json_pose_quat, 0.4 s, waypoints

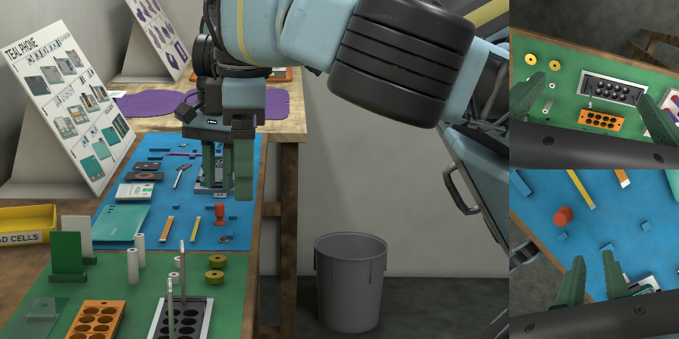R 458 -127 54, 1 -1 -100, 94 -35 2, 21. L 396 238 182, 1 -1 -100, -4 100 -1, 110. Base. Camera 346 1180 477, 4 -95 -29, -100 -4 0
{"right": {"position": [0.458, -0.127, 0.054], "rotation": [0.007, 0.820, 0.572, 0.004], "gripper": 0.021}, "left": {"position": [0.396, 0.238, 0.182], "rotation": [0.003, -0.019, 1.000, -0.003], "gripper": 0.110}, "base": [0.000, 0.000, 0.000]}

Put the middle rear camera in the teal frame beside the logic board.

{"right": {"position": [0.466, -0.220, 0.054], "rotation": [0.005, 0.664, 0.748, 0.002]}, "left": {"position": [0.395, 0.238, 0.183], "rotation": [0.000, -0.019, 1.000, -0.003]}}
